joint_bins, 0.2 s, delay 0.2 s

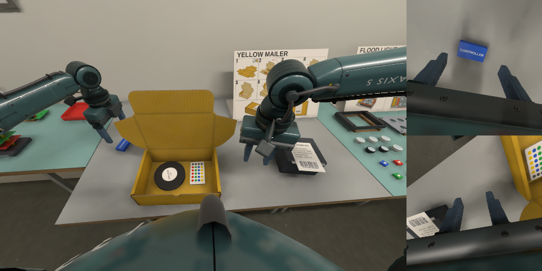R joints 118 38 -112 125 -75 76 -89, 348 -126 938, 0 -1 -100, 18 98 -1, 40. L joints 74 59 -71 92 82 -95 114, 490 346 882, 1 0 -100, 99 -12 1, 88. Torso joints 332. Base. Head 3 46. Camera 110 4 1261, 70 3 -72, 5 -100 0

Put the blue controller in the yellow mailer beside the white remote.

128 128 128 128 128 128 128 92 126 128 128 128 127 130 127 204 128 128 128 128 128 128
